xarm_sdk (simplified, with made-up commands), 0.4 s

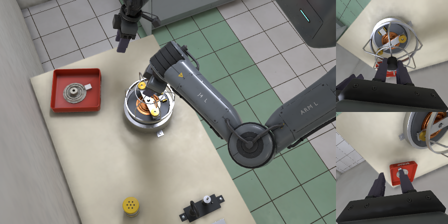R 452 -285 179, 34 4 -94, 26 96 13, 40. L 434 -74 204, 24 -23 -94, 69 72 0, 27. Base. Camera 642 432 1219, -20 -37 -91, -91 41 4
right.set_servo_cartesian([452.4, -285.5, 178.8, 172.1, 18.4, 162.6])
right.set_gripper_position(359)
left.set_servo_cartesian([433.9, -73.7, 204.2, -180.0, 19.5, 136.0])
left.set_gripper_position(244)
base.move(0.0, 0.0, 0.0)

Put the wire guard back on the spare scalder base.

right.set_servo_cartesian([452.5, -285.2, 178.9, 172.1, 18.4, 162.6])
left.set_servo_cartesian([434.4, -90.1, 153.3, -179.9, 19.7, 136.0])
left.set_gripper_position(4)
base.move(0.0, 0.1, 0.0)
